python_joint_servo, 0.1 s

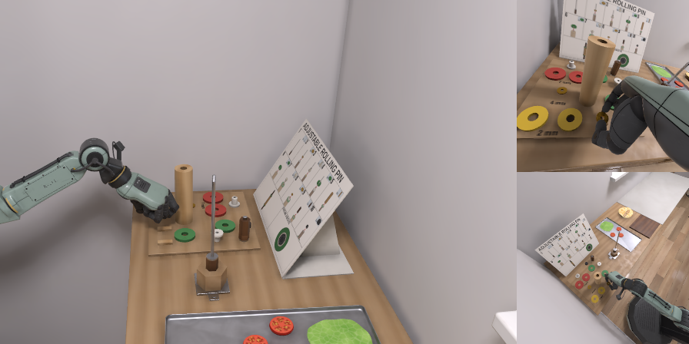R joints 11 8 109 -7 -77 38, 640 -100 846, 22 22 -95, 72 -69 0, 10, tips 23 35 129, 24 75 131, 8 53 79, -14 49 71. Torso joints 619. Camera 192 -1276 1643, 49 74 -46, 85 -52 6
arm.servo_j([0.191, 0.143, 1.899, -0.123, -1.342, 0.668])
arm.gripper.move(0.010)
arm.move_thumb(0.023, 0.035, 0.129)
arm.move_index(0.024, 0.075, 0.131)
arm.move_middle(0.008, 0.053, 0.079)
arm.move_ring(-0.014, 0.049, 0.071)
torso.move(0.619)

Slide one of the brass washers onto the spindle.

arm.servo_j([0.226, 0.193, 1.960, -0.165, -1.464, 0.701])
arm.gripper.move(0.000)
arm.move_thumb(0.023, 0.040, 0.127)
arm.move_index(0.025, 0.068, 0.128)
arm.move_middle(0.008, 0.053, 0.077)
arm.move_ring(-0.014, 0.050, 0.069)
